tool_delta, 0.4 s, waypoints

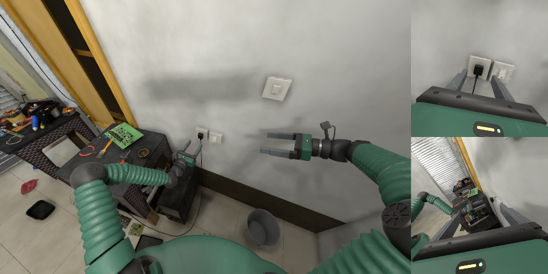R 251 416 374, -82 33 47, 54 16 83, 110. L -64 631 549, 41 3 91, 91 0 -41, 66. Base. Head 6 46. Camera 739, 0 72 70, 100 0 0

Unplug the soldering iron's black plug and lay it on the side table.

R500500499500500500500 L500501506500500500500 B500500500 E499500
